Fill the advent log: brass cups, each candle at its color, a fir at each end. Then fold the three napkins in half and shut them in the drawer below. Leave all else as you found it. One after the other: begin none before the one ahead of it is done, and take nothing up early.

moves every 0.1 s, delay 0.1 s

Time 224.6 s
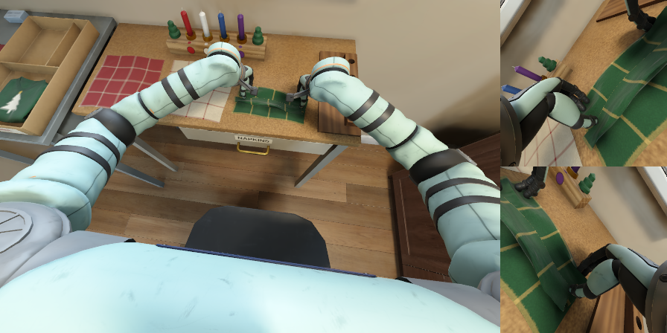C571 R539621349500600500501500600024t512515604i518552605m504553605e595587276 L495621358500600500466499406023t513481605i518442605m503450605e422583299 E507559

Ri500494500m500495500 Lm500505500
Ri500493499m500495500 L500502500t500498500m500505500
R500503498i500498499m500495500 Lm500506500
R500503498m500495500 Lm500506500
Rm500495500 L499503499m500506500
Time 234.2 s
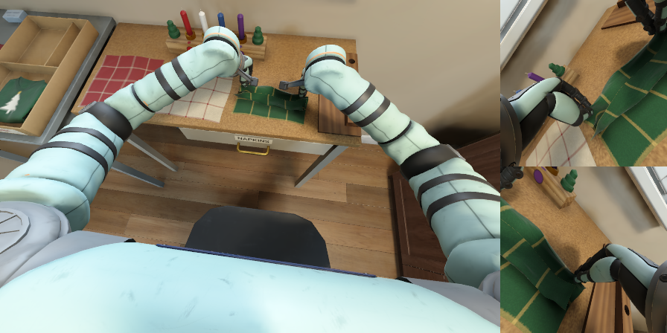C572 R539615349500600500518500598000t512535606i517544606m502542606e591586278 L495613357500600500466500406000t514466602i517455603m504464604e422580300 E507559

hold
hold
L500500498
L499501496
L499502494
L498503493
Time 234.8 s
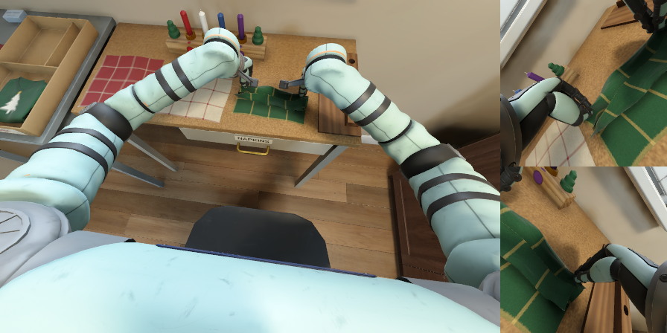C572 R539614349500600500518500598000t512535606i517544606m502542606e591586278 L495613357500600500466500406000t514466602i517455603m504464604e422581299 E507559

L498505493
L498506493
L498506493
L498506493
L499506495
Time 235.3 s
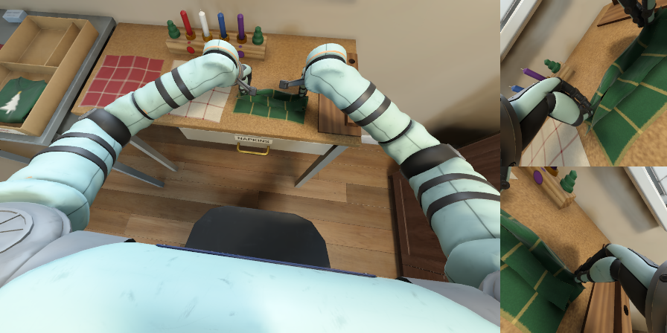C572 R539614349500600500518500598000t512535606i517544606m502542606e591586278 L494617353500600501466500406000t514466602i517455603m504464604e420583297 E507559

L500504496
L500502497
L499501498
L499501498
hold
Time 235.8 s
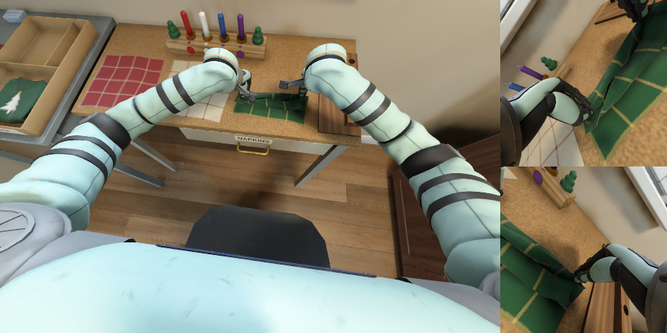C572 R539614349500600500518500598000t512535606i517544606m502542606e591586278 L493619352500600501466500406000t514466602i517455603m504464604e419584296 E507559

L500500499
hold
Lm501507496
L500500498t501488495i500507497m500501498
L499500497t499500500i501498501m500490501
L498499496t499509502i501492502m500485501
L498499496t498512503i501491502
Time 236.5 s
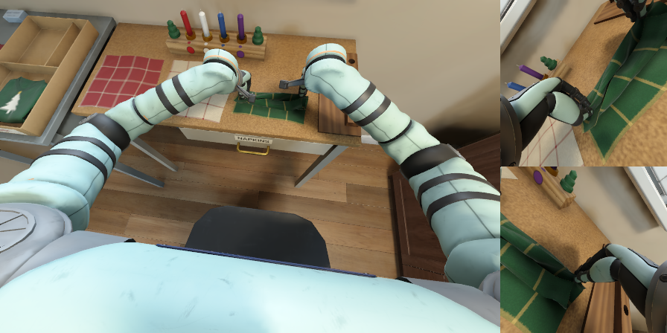C572 R539614349500600500518500598000t512535606i517544606m502542606e591586278 L493619351500600501466500406000t514465602i517453604m503459604e419585296 E507559

L499499496t499512503i501491502m501487501
L499498496t500505502i500495501m500493501
Lt500501500i500499500m500496500
L500498498
L500498498i500501500
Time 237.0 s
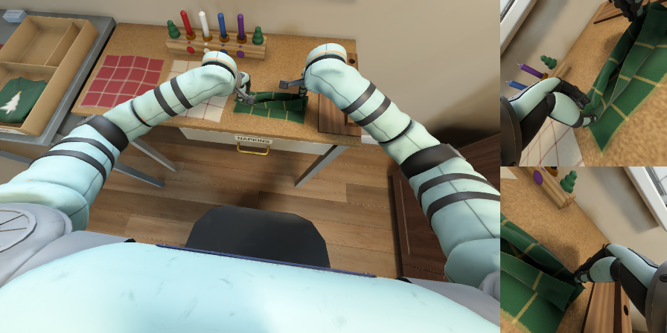C572 R539614349500600500518500598000t512535606i517544606m502542606e591586278 L493620350500600500466500406019t513476605i518445605m504445605e418585295 E507559

Li500501500
hold
hold
L500496499
L500494499
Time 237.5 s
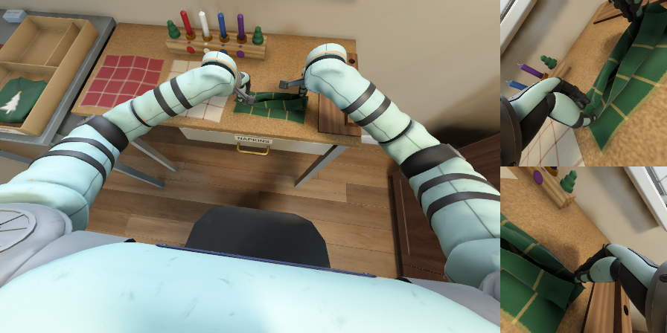C572 R539614349500600500518500598000t512535606i517544606m502542606e591586278 L493619349500600500466500406018t513476604i518445605m504445605e418585295 E507559

L500492499
L500489499
L500487499
L500487499
L500489499
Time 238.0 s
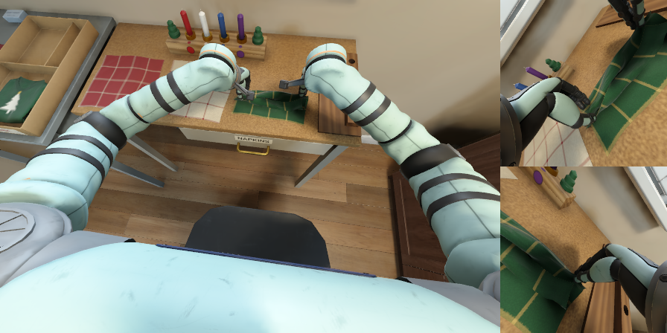C572 R539614349500600500518500598000t512535606i517544606m502542606e591586278 L493614349500600500466500406018t513476604i518446605m504445605e418583296 E507559

L500491499
L500493499
L500495499
hold
L500498499
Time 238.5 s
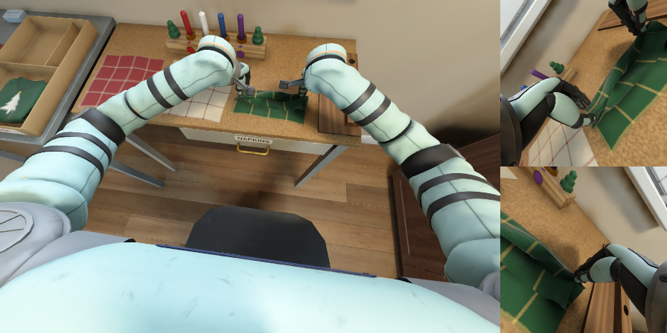C572 R539614349500600500518500598000t512535606i517544606m502542606e591586278 L493611349500600500466500406018t513476604i518446605m504445605e418582297 E507559

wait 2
L501499501
L501499503
L501499505500501500500
L502500507500502500500
L503500508500503499500
